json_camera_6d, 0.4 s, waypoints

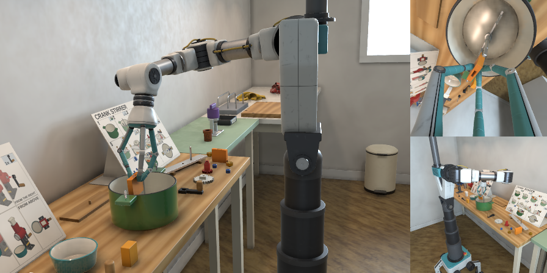R -188 117 1219, -5 99 -8, 96 3 -28, 9, tips 0 -18 199, 6 4 198, -6 4 198. Base. Camera 542, -4 -97 -24
{"arm": {"position": [-0.188, 0.117, 1.219], "rotation": [0.276, 0.097, 0.956, 0.959, 0.029, -0.280], "gripper": 0.009, "thumb": [0.000, -0.018, 0.199], "index": [0.006, 0.004, 0.198], "middle": [-0.006, 0.004, 0.198]}, "base": [0.000, 0.000, 0.000]}

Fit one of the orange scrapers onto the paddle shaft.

{"arm": {"position": [-0.186, 0.149, 1.227], "rotation": [0.278, 0.104, 0.955, 0.959, 0.031, -0.282], "gripper": 0.007, "thumb": [0.000, 0.005, 0.191], "index": [0.000, -0.013, 0.192], "middle": [-0.001, -0.013, 0.192]}, "base": [0.000, 0.000, 0.000]}
